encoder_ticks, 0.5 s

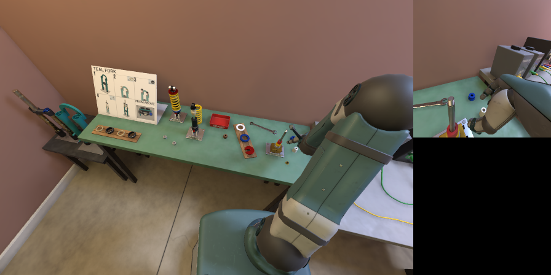R joints 32 30 129 -25 43, 523 -245 122, 45 21 -87, 43 -90 0, 31, tips 15 15 124, 15 78 125, 6 43 74. Torso joints 655. Base. Camera 12 176 798, 60 3 -80, 4 -100 0
2407,2393,3512,1764,2539,31,15,15,124,15,78,125,6,43,74,655,0,0,2048

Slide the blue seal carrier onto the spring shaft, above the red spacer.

2435,2567,3293,1809,2536,31,15,15,124,15,79,125,6,44,74,655,0,0,2048
